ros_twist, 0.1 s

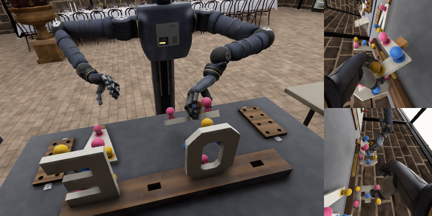R 439 -330 189, 89 0 -46, 20 90 39, 57, tips 15 11 124, 21 83 125, 4 83 125, -12 84 122, -27 86 109. L 610 5 165, 61 0 -79, 0 100 0, 37, tips 16 -23 124, 21 -76 125, 3 -75 125, -13 -75 121, -27 -71 109. Base. Camera 1083 -210 553, -81 13 -57, 19 98 -6

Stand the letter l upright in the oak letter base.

right_twist: {linear: {x: 0.000, y: 0.000, z: 0.000}, angular: {x: 0.00, y: 0.00, z: 0.00}}
right_gripper: {position: 0.057}
right_thumb: {thumb_x: 0.000, thumb_y: 0.000, thumb_z: 0.000}
right_index: {index_x: 0.000, index_y: 0.000, index_z: 0.000}
right_middle: {middle_x: 0.000, middle_y: 0.000, middle_z: 0.000}
right_ring: {ring_x: 0.000, ring_y: 0.000, ring_z: 0.000}
right_little: {little_x: 0.000, little_y: 0.000, little_z: 0.000}
left_twist: {linear: {x: 0.050, y: 0.162, z: 0.060}, angular: {x: 0.01, y: -0.71, z: -0.01}}
left_gripper: {position: 0.023}
left_thumb: {thumb_x: 0.000, thumb_y: 0.000, thumb_z: 0.000}
left_index: {index_x: 0.000, index_y: 0.000, index_z: 0.000}
left_middle: {middle_x: 0.000, middle_y: 0.000, middle_z: 0.000}
left_ring: {ring_x: 0.000, ring_y: 0.000, ring_z: 0.000}
left_little: {little_x: 0.000, little_y: 0.000, little_z: 0.000}
cmd_vel: {linear: {x: 0.000, y: 0.000}, angular: {z: 0.00}}
